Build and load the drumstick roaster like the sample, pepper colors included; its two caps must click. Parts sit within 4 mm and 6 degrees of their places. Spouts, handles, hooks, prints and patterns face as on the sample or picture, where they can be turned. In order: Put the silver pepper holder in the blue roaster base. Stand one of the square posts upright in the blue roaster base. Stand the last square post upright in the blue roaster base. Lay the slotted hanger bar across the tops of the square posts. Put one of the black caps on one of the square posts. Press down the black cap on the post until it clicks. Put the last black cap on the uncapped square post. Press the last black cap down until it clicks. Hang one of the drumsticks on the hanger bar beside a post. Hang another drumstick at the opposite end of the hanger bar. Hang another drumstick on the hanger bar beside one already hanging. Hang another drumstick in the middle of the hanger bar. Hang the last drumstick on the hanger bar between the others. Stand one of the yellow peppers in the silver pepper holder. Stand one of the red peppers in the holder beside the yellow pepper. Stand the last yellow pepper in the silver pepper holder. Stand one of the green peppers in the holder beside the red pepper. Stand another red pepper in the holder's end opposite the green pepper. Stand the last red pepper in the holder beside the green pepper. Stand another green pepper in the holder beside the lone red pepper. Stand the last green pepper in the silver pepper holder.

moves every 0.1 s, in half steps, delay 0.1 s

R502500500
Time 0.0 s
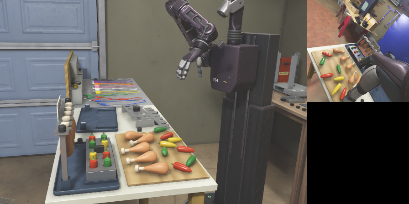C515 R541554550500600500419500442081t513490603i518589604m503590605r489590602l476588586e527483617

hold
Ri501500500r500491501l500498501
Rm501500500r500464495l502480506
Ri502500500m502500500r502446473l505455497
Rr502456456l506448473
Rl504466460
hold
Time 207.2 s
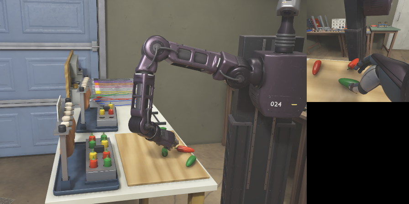C515 R514616519499575567600500501035t512516605i520563606m505563605r492533555l482533550e503523506

hold
hold
R502512498
R502528498
R502540500498500500500
R502542500
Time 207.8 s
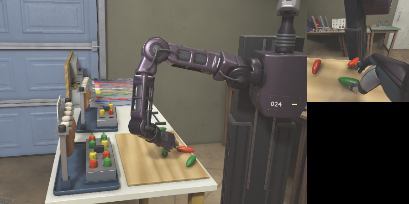C515 R514621519499575566600500501035t512516605i520563606m505563605r492533555l482533550e502528507

R502534500
R502524498t500505500i500493500m500495500
R502512500500500502500
Rt500505500i500493500m500495500
Rt500505500i500493500m500495500
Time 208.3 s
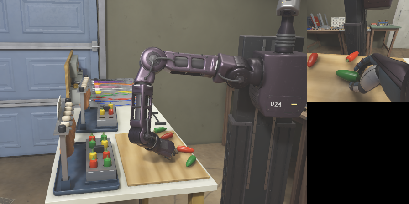C515 R514626519499575566600500501026t513520605i520557606m505559605r492533555l482533550e501534509

Rt500502500i500493499m500495500
Rt500499500i500498499m500495500
Rm500495500
Rm500495500
Rt501504499i499498499m500499499
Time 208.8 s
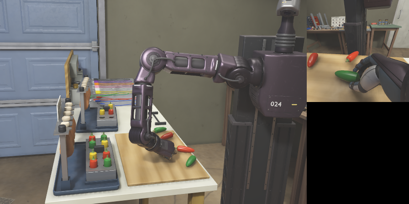C515 R514626519499575566600500501023t512518605i520555605m505553606r492533555l482533550e501534509

Rt501508499i499496500m500499499r500501499l500500499
R502496500i499497500m500500499r500500498l500500498
R500480500t500507499m500498499
R499460504498498500500r500500498l501500498
R486442523494488499500t500505499i500496499
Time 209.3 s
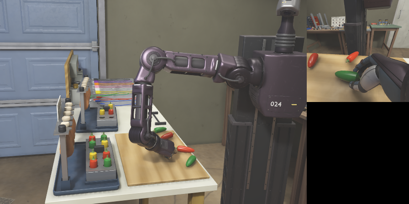C515 R514623519498575566600500502021t512520605i520555606m505553605r492534553l482533548e501530507

R474436544487474498500
R468446553483460497500r500501498l500501499
R466462556478452494500t501506499
R468476553478448492500t501507499l500501499
R466480554478446490500i499496499l500501499
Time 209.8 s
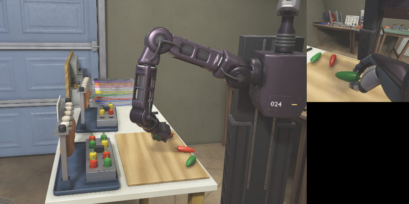C515 R507612530484584552596500530021t512520605i520554606m505553605r492535551l482533547e507513506

R468482553479448488500r499500499
R466484556481448485500m500497499l500500499
R466486554481446485500
R466488554482446483500
R464488554484446481500
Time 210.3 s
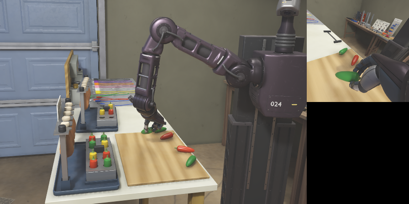C515 R497609544476594524569499572021t512520605i520554606m505553605r491534550l482534545e510505510

R464488554488448480500
R461486552490446480500
R463486552491446477500
R463488552493446477500
R461488552495448476500
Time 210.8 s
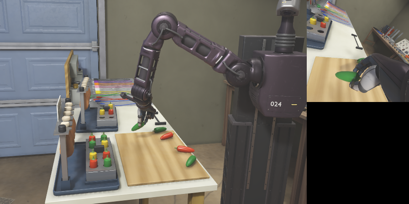C515 R488606555487599507534498594021t512520605i520554606m505553605r491534550l482534545e511503518

R461488550497448476500
R461488549499448476500
R463488548501446475500
R463488548503446475500
R463488548508446476500
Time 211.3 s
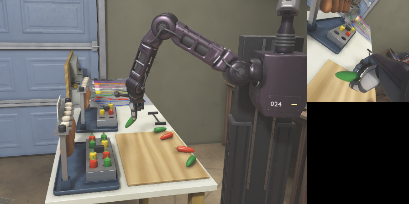C515 R479604568506600503489497599021t512520605i520554606m505553605r491534550l482534545e512504527

R461488549509446476500
R462488546512446477500
R462488544512446479500
R464488544515446481500e496520519
R464490546517446482500e493522516
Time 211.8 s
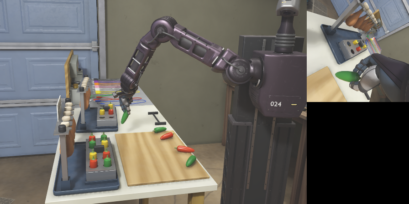C515 R468601582522595521441496581021t512520605i520554606m505553605r491534550l482534545e512508533

R466490545519448484500e489524506
R466488545522448486500e485526497
R464488544522446488500e484530493
R466490543522446489500e493526514
R468492543523448491500e510518551
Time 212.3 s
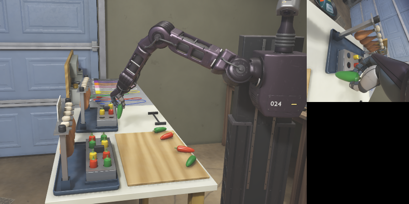C515 R460599594520588544413495549021t512520605i520554606m505553605r491534550l482534545e509513534

R466492547525448493500e527516586
R463498552526448495500
R464508554524452497500
R473524540516466501500
R484532523510480500500e522554561
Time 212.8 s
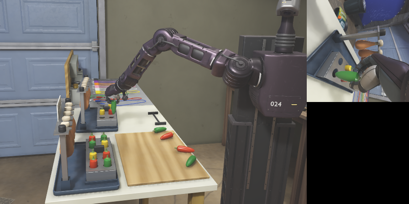C515 R450600608499576565400494506021t512520605i520554606m505553605r491534550l482534545e516521555

R493524507m500498500
hold
hold
hold
hold
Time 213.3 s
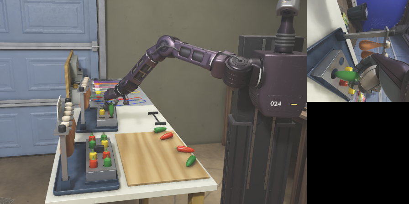C515 R449603609497574567400494503021t512520605i520554606m505553606r491534550l482534545e518525559

hold
R504496497
hold
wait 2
R502516500502500500500e502522510
R500534500504500499500e506542519
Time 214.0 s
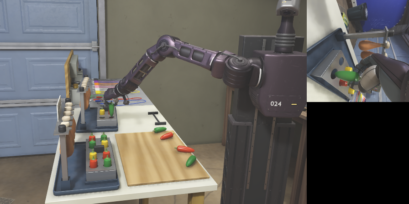C515 R449604609497574567400494503021t512520605i520554606m505553606r491534550l482534545e518526560

R500548498504500499500e509558527
R502550498e512562528
R502542498e512554522
R504532497e509542515
R504516497
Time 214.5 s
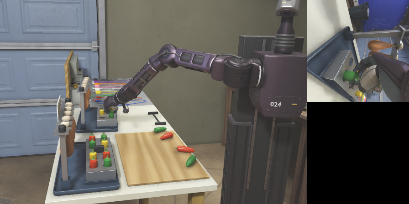C515 R448614609498573568400494503021t512520605i520554606m505553606r491534550l482534545e521538566

hold
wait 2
Rt500503499i500498499m500499499
Rt501500500i500500501m500499500
Rt500498500i500502500m500502500
Rt500496500i500504500m500505500
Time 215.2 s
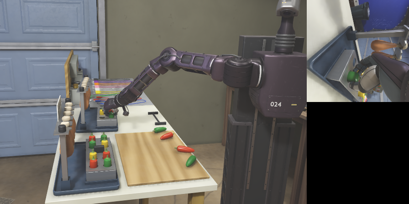C515 R448616609497573568400494503023t512519605i520555606m505554606r491534550l482534545e521539566

Rt500492500i500510499m500511500r500500501l500500501
Rt501495500i500508500r500499503l500499502
Rt501499500i500505500m500505500r500499504l500499503
Rr500500504l501499503
R503488495t500502500i500499500r500500502
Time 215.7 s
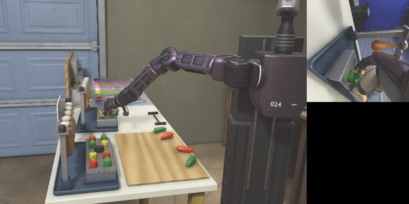C515 R448616609497573568400494502037t513514605i520564606m505564606r491533554l482533548e521539566

R504470489r500500502e507478505
R503442485l500500501e511456506
R505416483
R503408485
R504422489
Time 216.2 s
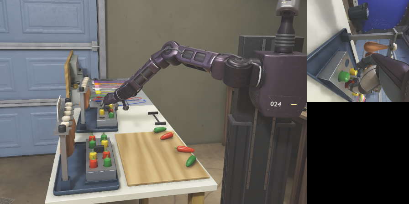C515 R449603607497573568400494503036t513515605i520563606m505563606r491533555l482533550e524526566

R503450493
R502476498
hold
hold
hold
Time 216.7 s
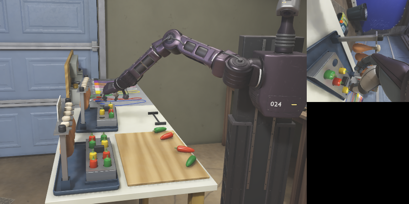C515 R449595606498573568400494503036t513515605i520563606m505563606r491533556l482533550e524520564

B499500499
B494497494
B484492484
B471486472
R499504506500500500500 B460481461
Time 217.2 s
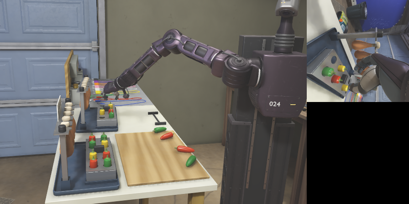C515 R449594614500573569400494506036t513515605i520563606m505563606r491533556l482533550e523521575

B452477453
B446475448
B441474444
B441474443
B443475444
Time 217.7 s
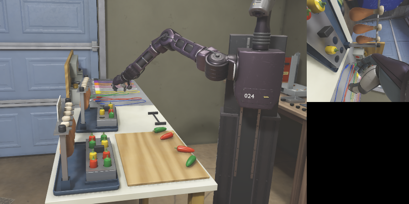C515 R460595680514573567404494526036t513515605i520563606m505563606r491533556l482533550e524520622

B447476448
B454479455
B464483465
B475489476
B487494487
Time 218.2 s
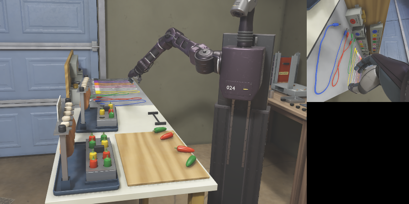C515 R476595726523573564408494540036t513515605i520563606m505563606r491533556l482533550e531520658

B494495493
B492490488
B483480476
B474470464
B466462454
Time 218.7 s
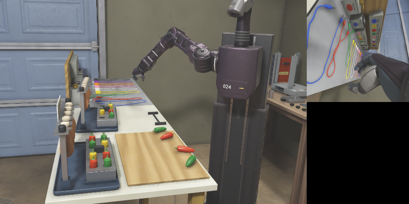C515 R483594743528573563412494546036t513515605i520563606m505563606r491533556l482533550e531521673

B460457448
B456454443
B455453441
B457454442
B461457447
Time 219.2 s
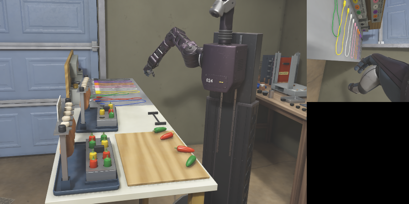C515 R503595792539573556422494562036t513515605i520563606m505563606r491533556l482533550e540521717

B465462454
B472469463
B480478473
B490488485
hold
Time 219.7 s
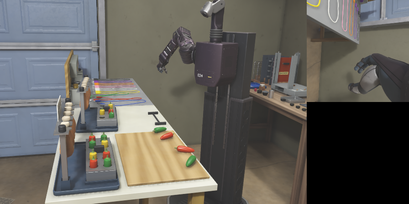C515 R526595826546573550431494572036t513515605i520563606m505563606r491533556l482533550e550520743

hold
hold
hold
hold
hold
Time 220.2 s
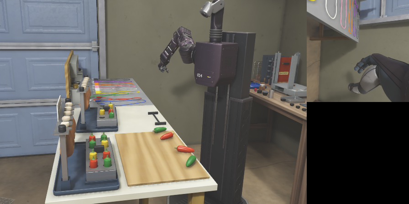C515 R525595825546573550431494572036t513515605i520563606m505563606r491533556l482533550e549521742

hold
hold
hold
hold
R497500494
R486502480495504507500
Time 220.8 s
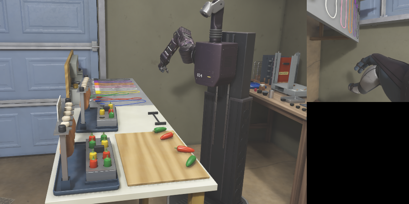C515 R525595825547573550431494572036t513515605i520563606m505563606r491533556l482533550e549520742

R463506456489512518500
R438512424481520528500e489486496
R413516389470528534500e486480493
R399516351460532534500e484474489
R393512307449534532500e479466486
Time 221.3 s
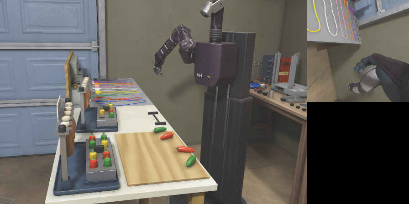C515 R508599804535590527447495585036t513515605i520563606m505563606r491533556l482533550e547516741

R400502269441534522500e476462482
R423488244438530508500
R456476225437522492500
R496464232443514479500
R531456255451506467500
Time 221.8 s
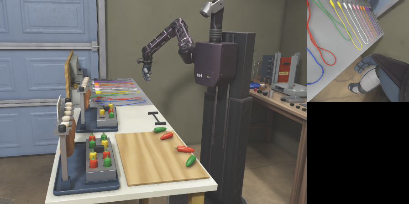C515 R493596741532591475467536588036t513515605i520563606m505563606r491533556l482533550e541505735

R557454293460500463500
R566456338470496463500e482476481
R561464386482496469500
R544476432489496478500
R522488469
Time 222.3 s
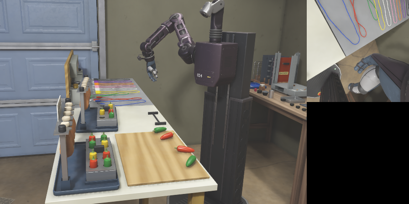C515 R508586704555572458479561577036t513515605i520563606m505563606r491533556l482533550e538500731

hold
hold
hold
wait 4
R500500498
hold
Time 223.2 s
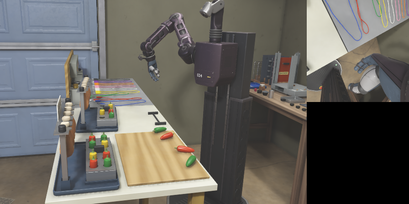C515 R508585704556571457480561576036t513515605i520563606m505563606r491533556l482533550e538500731

hold
R499500496
R498504490498502500500
R493514477492508502500
R488524458484514501500
R482532438476520503500
R478538417470526502500
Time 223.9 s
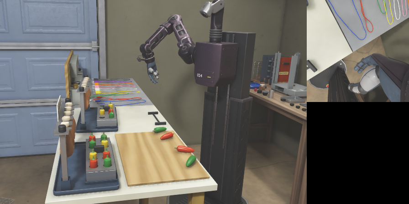C515 R505590695550566443486570570036t513515605i520563606m505563606r491533556l482533550e534504733

R476542397463532499500
R472542379458540494500
R469538363455548488500
R468532349453556481500
R470524339454560472500e420592489
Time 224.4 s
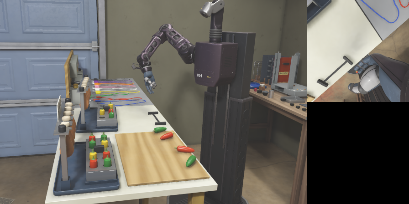C515 R497599662525535410516590539036t513515605i520563606m505563606r491533556l482533550e519520735

R474516334456564462500e418598477
R477508331458564453500e415602462
R483504330462564442500e414596444
R490502333469564435500
R501506339477562427500
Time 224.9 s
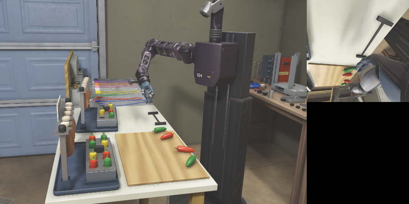C515 R491600624485504401560580494036t513515605i520563606m505563606r491533556l482533550e497544724

R511508347483556424500
R524510355490552420500e428568384
R539514366499546421500e436552372
R551522378508542425500e447542364
R560524392511540431500e460534361
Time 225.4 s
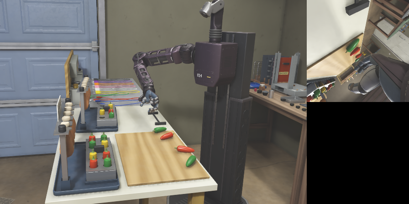C515 R497604588450525417586523455036t513515605i520563606m505563606r491533556l482533550e480561695

R566526410516536438500e473524365
R569528425520532447500e483514371
R570528439522530455500e490502376
R566524454521528463500e500498386
R561522466521526471500e506492395
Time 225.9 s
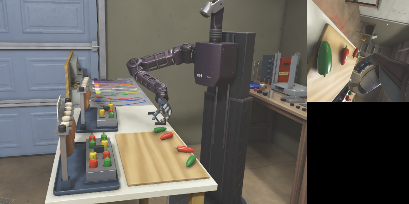C515 R513612572447559439575499434036t513515605i520563606m505563606r491533556l482533550e476564664

R552518475518522478500e511488408
R544516483515520485500e513488422
R537512489512516489500e514490436
R529510494511514494500e511492451
R520506496507510496500e508492466
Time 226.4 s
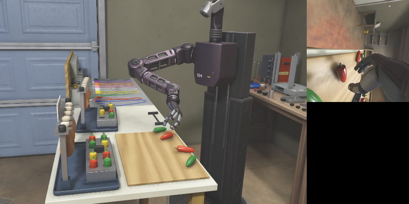C515 R522616570446570453565499424036t513515605i520563606m505563606r491533556l482533550e479562645

R512502498e506496480
hold
hold
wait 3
R504500501
hold
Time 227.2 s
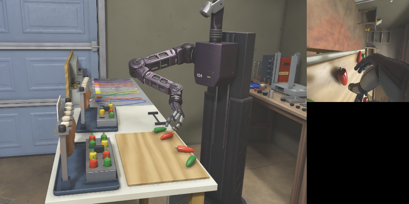C515 R523616570445571456563500422036t513515605i520563606m505563606r491533556l482533550e480561643

hold
hold
R504512501
R504526501
R504540501
R502542500
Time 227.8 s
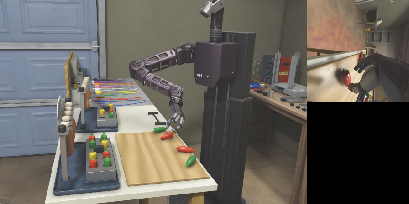C515 R523622570446571456563500422036t513515605i520563606m505563606r491533556l482533550e481565643

R502536500
R502524500t500506500i500493500m500494500
R502512500
Rt500506500i500493500m500494500
Rt500506499i500493499m500494499
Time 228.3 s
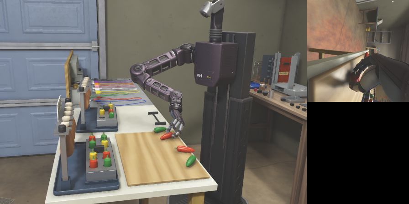C515 R523626570446571456563500422025t513520605i520557606m505558606r491533556l482533550e482569644

R502498500502500500500t500503499i500493499m500494499
Rt500502499i500497499m500498499
Rt501507498i499497499m500498499r500500499l500500499
Ri499499499r500500497l501500498
R502496500t501507499
